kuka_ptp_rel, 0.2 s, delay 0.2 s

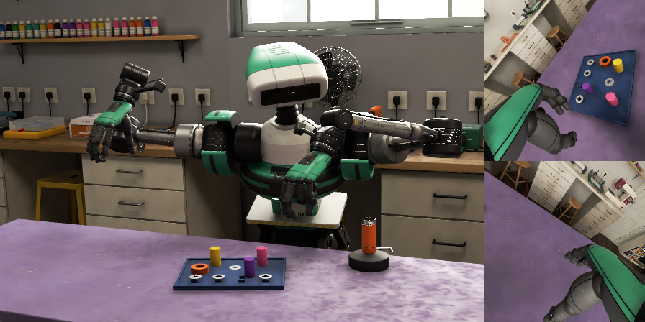R joints 132 87 -73 119 84 -101 45, 444 -365 1061, 0 0 -100, 96 -29 0, 96, tips 15 -12 123, 21 106 124, 4 106 125, -13 107 122, -28 104 102. L joints 124 52 -89 101 92 -67 18, 582 146 967, -1 0 -100, -83 55 1, 38, tips 15 -20 124, 24 -73 126, 6 -73 125, -10 -40 66, -22 -39 59. Torso joints 126. Base. Camera 2161 484 1401, -94 -28 -19, -28 96 -3

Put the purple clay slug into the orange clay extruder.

R: PTP_REL {A1 0.01, A2 0.02, A3 0.01, A4 0.05, A5 0.01, A6 -0.02, A7 0.03}
L: PTP_REL {A1 -2.18, A2 -7.43, A3 -0.34, A4 -6.22, A5 -2.24, A6 1.67, A7 1.41}
